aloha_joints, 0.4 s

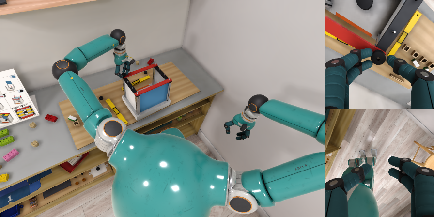R joints -18 139 36 130 127 -63 145, 298 -242 263, 3 1 -100, -6 -100 -1, 31, tips 0 -25 145, 12 23 147, -12 23 147. L joints 92 86 -78 88 -76 92 -165, 466 419 262, 1 -1 -100, -99 14 -1, 24, tips 0 20 144, 12 -21 146, -12 -20 146. Torso joints 487. Base. Camera -240 -3 1001, 59 13 -79, 32 -94 8
[1.611, 1.493, -1.353, 1.538, -1.324, 1.598, -2.878, 0.19, 0.000, 0.020, 0.144, 0.012, -0.021, 0.146, -0.012, -0.020, 0.146, -0.310, 2.427, 0.628, 2.264, 2.222, -1.091, 2.537, 0.24, 0.000, -0.025, 0.145, 0.012, 0.023, 0.147, -0.012, 0.023, 0.147, 0.487, 0.000, 0.000, 0.000]

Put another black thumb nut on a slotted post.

[1.643, 1.499, -1.337, 1.519, -1.314, 1.650, -2.819, 0.44, 0.000, 0.038, 0.146, 0.012, -0.037, 0.147, -0.012, -0.037, 0.146, -0.308, 2.427, 0.628, 2.264, 2.222, -1.092, 2.538, 0.24, 0.000, -0.024, 0.145, 0.012, 0.023, 0.146, -0.012, 0.023, 0.146, 0.487, 0.000, 0.000, 0.000]
